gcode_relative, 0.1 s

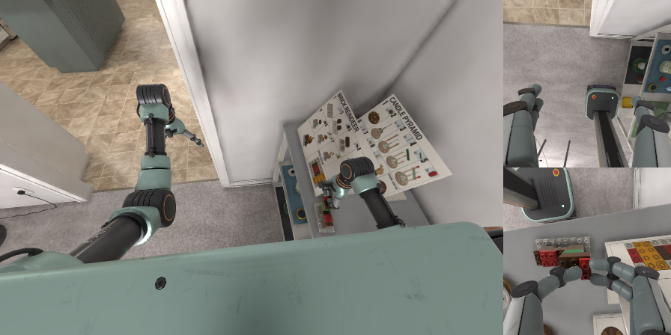R 348 -355 93, -3 2 -100, 100 -9 -3, 9, tips 0 -15 130, 12 11 131, -12 11 131. L 578 227 231, 0 0 -100, 0 -100 0, 126, tips 0 75 145, 12 -74 147, -12 -74 147. Base. Camera 119 -7 817, 49 -5 -87, -10 -99 0

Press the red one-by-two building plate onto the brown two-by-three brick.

T1 G91 G1 X-0.4 Y0.1 Z-1.3 A0.0 B0.0 C0.0 S0.0
